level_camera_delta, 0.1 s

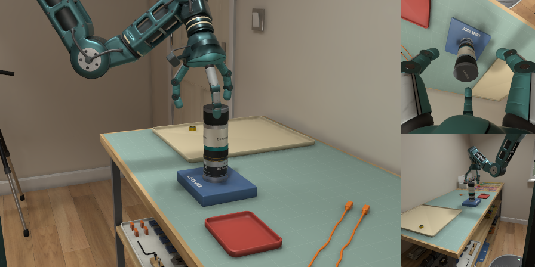R 16 226 1016, 8 99 10, -27 -7 96, 119, tips 0 -69 153, 59 34 153, -58 34 153. Base. Camera 447, 0 28 96, 100 0 0

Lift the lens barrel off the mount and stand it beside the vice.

R517515512491509509483t500506500i491495500m510494500
